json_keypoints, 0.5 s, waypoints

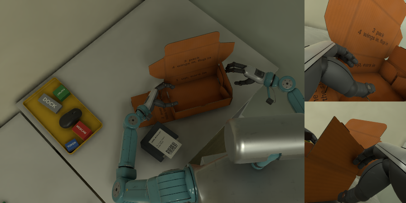R 546 -131 860, 35 64 -69, 45 52 72, 71, tips 15 4 125, 21 90 125, 4 89 125. L 515 139 834, -1 -96 -28, -99 5 -13, 60, tips 26 -12 125, 21 -86 125, 7 -88 125. Base. Camera -79 329 2180, 40 -7 -92, -18 -98 -1
{"right": {"points": [503.8, -207.4, 942.5, 525.3, -154.5, 827.7, 566.5, -107.1, 893.0], "thumb": [15.4, 3.9, 124.7], "index": [21.1, 89.7, 125.5], "middle": [3.7, 89.3, 125.1]}, "left": {"points": [516.2, 253.7, 867.7, 475.0, 140.6, 828.5, 554.4, 136.4, 839.3], "thumb": [25.9, -11.8, 124.8], "index": [21.2, -86.3, 125.5], "middle": [6.9, -87.6, 124.9]}, "base": [0.0, 0.0, 0.000]}

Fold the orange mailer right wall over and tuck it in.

{"right": {"points": [539.6, -144.2, 939.0, 550.6, -118.7, 813.8, 565.4, -44.1, 863.2], "thumb": [15.4, 4.0, 124.7], "index": [21.7, 90.9, 125.4], "middle": [3.9, 90.1, 125.9]}, "left": {"points": [515.1, 251.3, 855.4, 471.4, 138.3, 817.1, 554.2, 133.7, 827.4], "thumb": [15.3, -8.3, 124.6], "index": [21.0, -85.6, 125.5], "middle": [4.3, -86.4, 125.1]}, "base": [0.0, 0.1, 0.000]}
